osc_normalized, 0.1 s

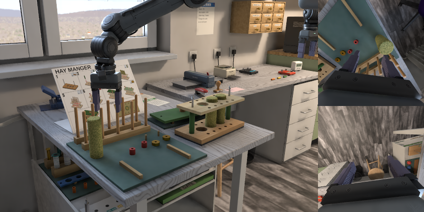R 254 -299 1043, 0 0 -100, 0 100 0, 94. L 343 787 937, 0 0 -100, 69 72 0, 66. Base. Camera -558 1208 1253, 78 -55 -30, -58 -82 0

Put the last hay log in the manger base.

[0.000, 0.000, 0.000, 0.000, 0.000, 0.000, -1.00, 0.000, 0.000, 0.000, 0.000, 0.000, 0.000, -0.40, 0.073, -0.004, 0.021]
